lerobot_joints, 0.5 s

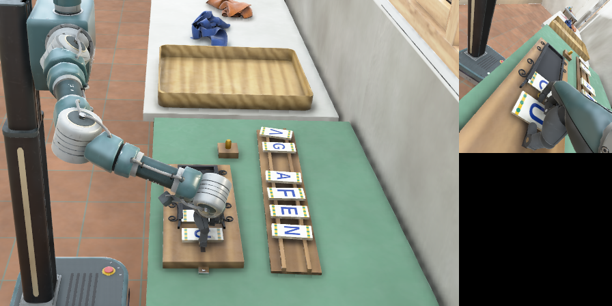R joints 56 80 -71 68 126 -85 -110, 411 -494 21, 1 -2 -100, 1 100 -2, 28, tips 15 18 107, 16 77 108, 6 45 62, -11 43 56, -22 41 51. Torso joints 692. Base. Camera 312 -1788 1029, 10 86 -51, 99 -8 6
{"j1.pos": 56.2, "j2.pos": 80.5, "j3.pos": -71.1, "j4.pos": 67.6, "j5.pos": 125.7, "j6.pos": -84.6, "j7.pos": -110.4, "grip.pos": 29, "thumb_x.pos": 15.2, "thumb_y.pos": 17.8, "thumb_z.pos": 107.2, "index_x.pos": 16.0, "index_y.pos": 76.9, "index_z.pos": 107.9, "middle_x.pos": 6.3, "middle_y.pos": 44.9, "middle_z.pos": 62.3, "ring_x.pos": -10.6, "ring_y.pos": 42.8, "ring_z.pos": 56.3, "little_x.pos": -22.1, "little_y.pos": 41.5, "little_z.pos": 51.0, "t1.pos": 692.1, "forward.pos": 0.0, "left.pos": 0.0, "turn_left.pos": 0.0}

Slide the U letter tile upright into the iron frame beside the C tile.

{"j1.pos": 56.2, "j2.pos": 80.5, "j3.pos": -70.9, "j4.pos": 68.2, "j5.pos": 126.0, "j6.pos": -84.8, "j7.pos": -109.8, "grip.pos": 34, "thumb_x.pos": 14.7, "thumb_y.pos": 14.3, "thumb_z.pos": 109.2, "index_x.pos": 15.1, "index_y.pos": 79.8, "index_z.pos": 110.0, "middle_x.pos": 6.3, "middle_y.pos": 44.9, "middle_z.pos": 63.3, "ring_x.pos": -10.3, "ring_y.pos": 43.0, "ring_z.pos": 56.4, "little_x.pos": -21.7, "little_y.pos": 41.4, "little_z.pos": 51.5, "t1.pos": 692.1, "forward.pos": 0.1, "left.pos": 0.0, "turn_left.pos": 0.0}
